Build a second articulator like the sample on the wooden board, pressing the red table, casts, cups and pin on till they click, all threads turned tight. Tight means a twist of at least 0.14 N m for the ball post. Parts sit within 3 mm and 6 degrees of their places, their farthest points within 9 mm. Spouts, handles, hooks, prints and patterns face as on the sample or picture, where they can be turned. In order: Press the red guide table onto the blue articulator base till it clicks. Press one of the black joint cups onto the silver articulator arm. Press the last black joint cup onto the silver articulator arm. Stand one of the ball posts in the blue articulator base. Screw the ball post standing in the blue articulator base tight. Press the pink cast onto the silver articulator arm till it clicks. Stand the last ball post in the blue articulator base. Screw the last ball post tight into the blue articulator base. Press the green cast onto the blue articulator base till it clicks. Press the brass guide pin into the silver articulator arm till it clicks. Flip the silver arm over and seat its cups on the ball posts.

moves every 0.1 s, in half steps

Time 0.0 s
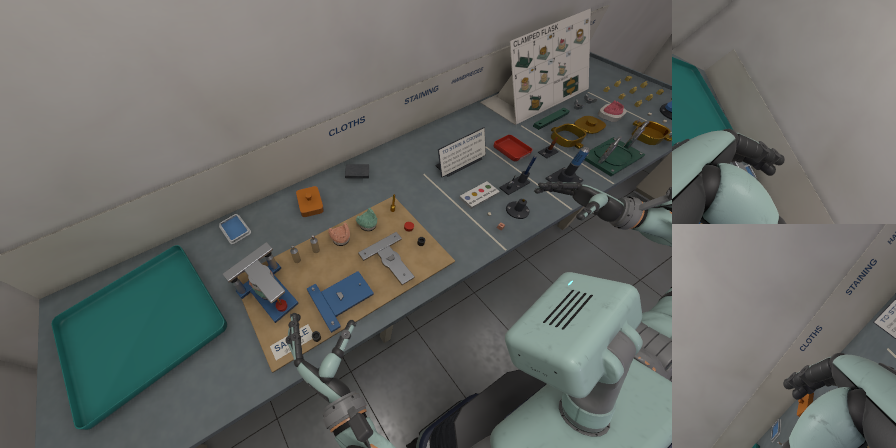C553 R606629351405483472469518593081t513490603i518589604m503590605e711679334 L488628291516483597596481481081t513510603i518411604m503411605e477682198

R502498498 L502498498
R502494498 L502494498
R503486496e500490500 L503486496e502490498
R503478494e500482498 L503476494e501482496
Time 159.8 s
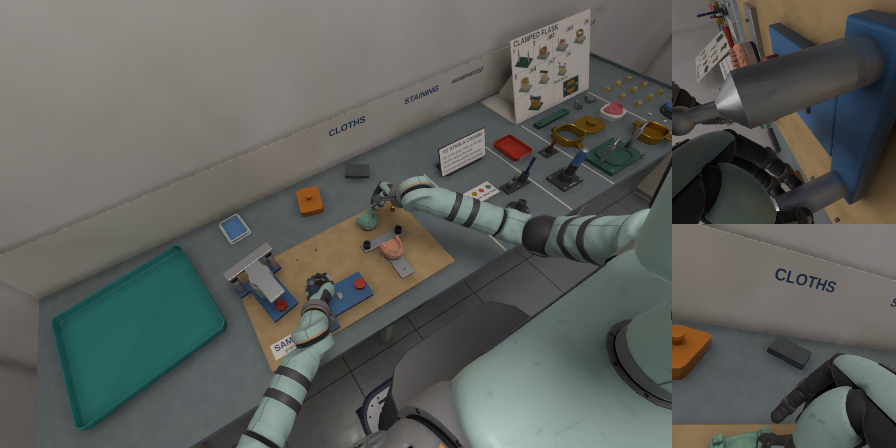C553 R516681397453588500501500600005t513527604i513552605m506537562e606651345 L473691339443553562426500433015t515474603i520446606m503447606e458647230

L502498502502502500500t499501500i499499500m498499500
L502498502502500500500t500502500i500498500m499498500
L502498500500496500500t500501500i500497500m499497500
L502498502500490500500t499503500i500495500m500495500
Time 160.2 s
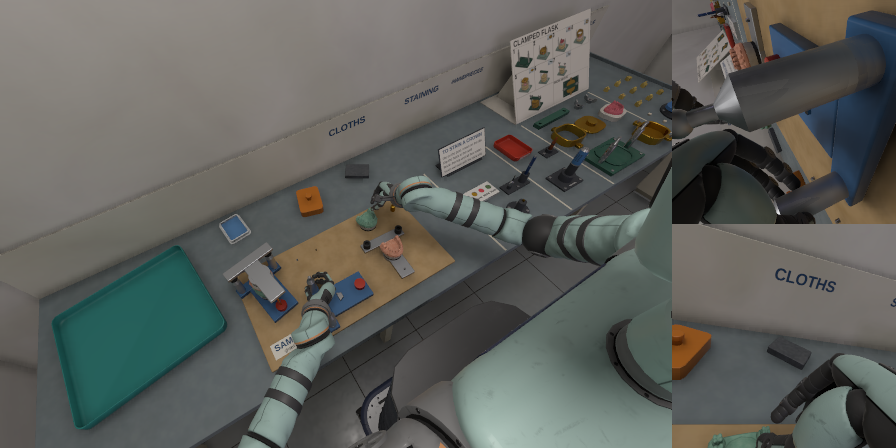C553 R516681397453588500501500600005t513527604i513552605m506537562e606651345 L473691339443553562427500432020t514477604i519444606m501444606e459647230

L504498503500480500500t499504500m502496499
L504498501500470500500t498504501i501498500m503498499
L504496501500466500500
L504496501500464500500t499500501m502500500e566542510
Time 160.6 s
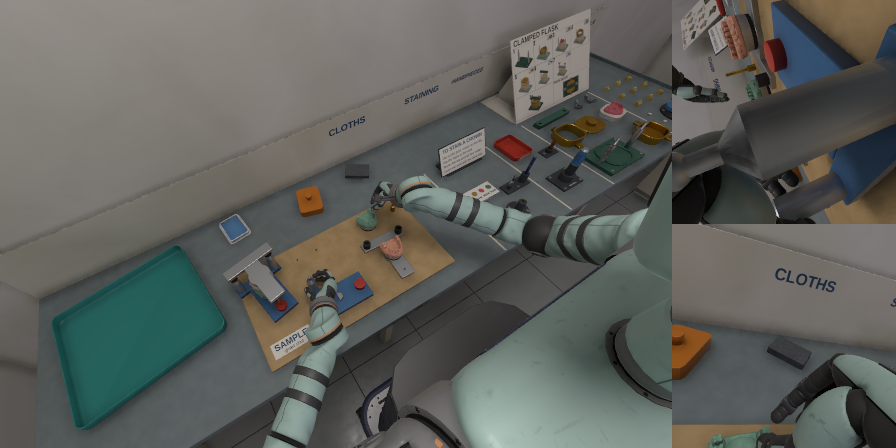C553 R516681397453588500501500600005t513527604i513552605m506537562e606651345 L473691340432554550442501419028t513481604i520440606m504441606e469655230

L504498501500464502500t500499500
L504498503500468502500m501500500
L504496501500478500500
L502496500500486500500
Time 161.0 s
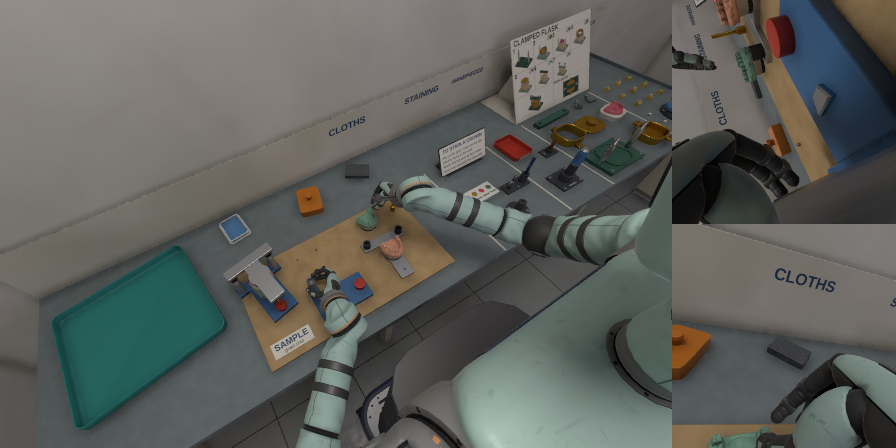C553 R516681397453588500501500600005t513527604i513552605m506537562e606652345 L473691340422554533461500408027t513480604i520441606m505441606e482662233

hold
hold
hold
L502496498t500497500i500506500m500504500
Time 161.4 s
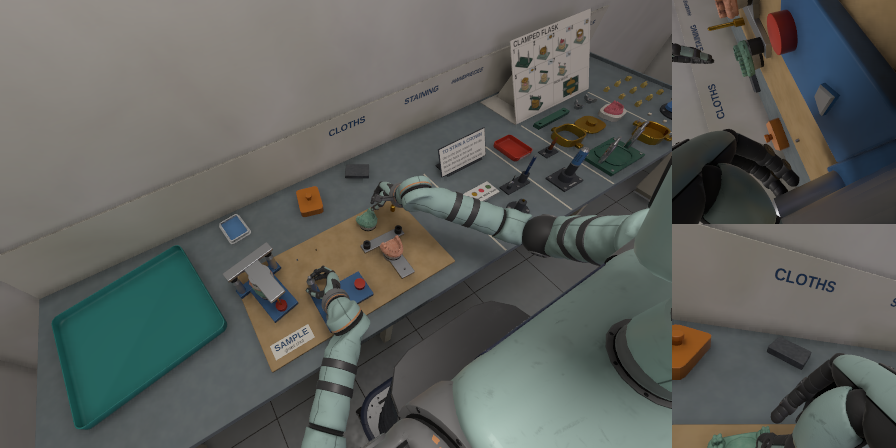C553 R516681397453588500501500600005t513527604i513552605m506537562e606652345 L473691340421554530464500407027t513480604i520441606m505441606e484663233

Lt500495500i500507500m500506500
Li500507500
L502498500t500496500i500508499m500506499
Lt500499500i500504499m500501499
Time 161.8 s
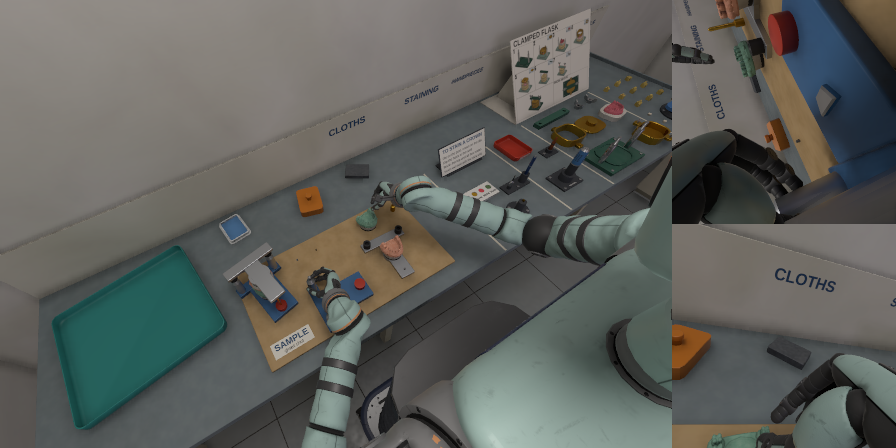C553 R516681397453588500501500600005t513527604i513552605m506537562e606652345 L473691340421554531464500407018t513478605i521447606m505446606e484663233

Lt501486496i498508497m500506497
L500498496500504500500t503473489i497514494m500511494
L500498496500508500500t504465482i497518492m499516492
L501498496500514500500t504467483
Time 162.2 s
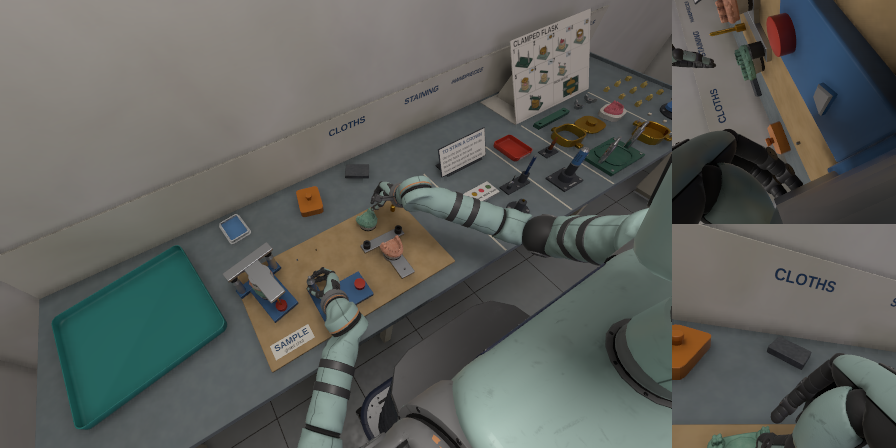C553 R516681397453588500501500600005t513527604i513552605m506537562e606652345 L473691340423554534460500408015t513475604i521448605m504447605e482662233

L501498496500522502500i496519492m499516492
L501496496500526500500t504468484
L500496496500528500500
L500496496502530500500
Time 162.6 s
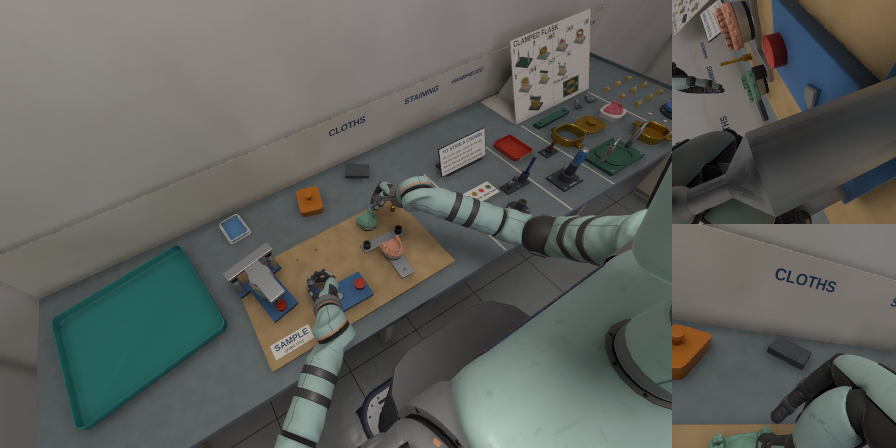C553 R516681397453588500501500600005t513527604i513552605m506537562e606652345 L473692339431553548443500418015t513474603i516447606m502447605e472657230

L500494496502530500500
L498494498502528500500t503469485i501521491m503517491
L498496498502526500500
L500496500500518500500
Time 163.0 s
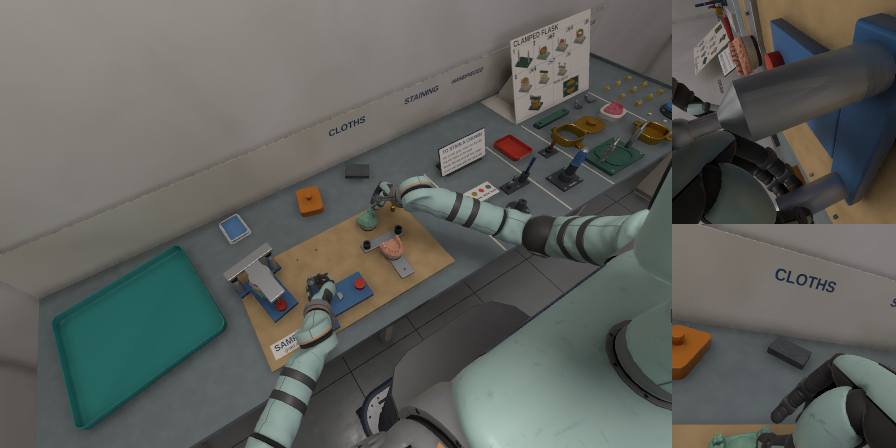C553 R516681397453588500501500600005t513527604i513552605m506537562e606652345 L473691339440553560429501429014t515473603i520447606m506446606e460649229

L500498500500512500500
Li495517493
hold
hold
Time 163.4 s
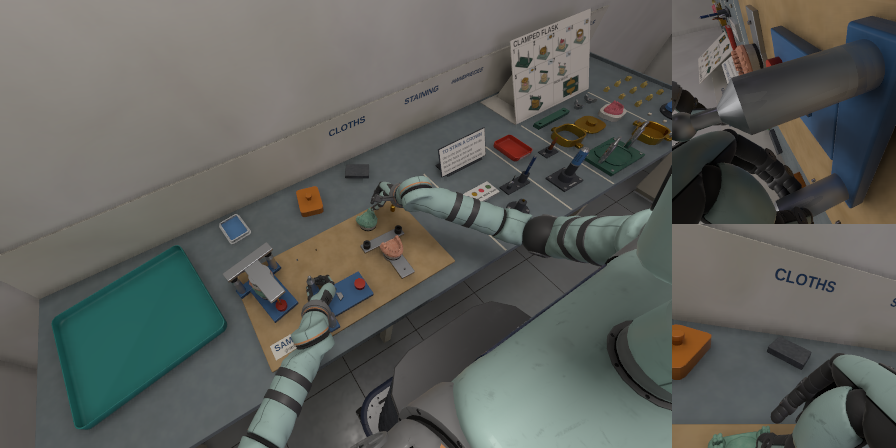C553 R516681397453588500501500600005t513527604i513552605m506537562e606652345 L473691339444553563426501433013t514474603i518449605m508447605e458647229

Rt500499501i500502501m500499501
Rt500491502i500511502m499500510
Rt500478502i500523502m498508527
Rt500469500i503530499m498535540
Rt500470497i506527497m499546534
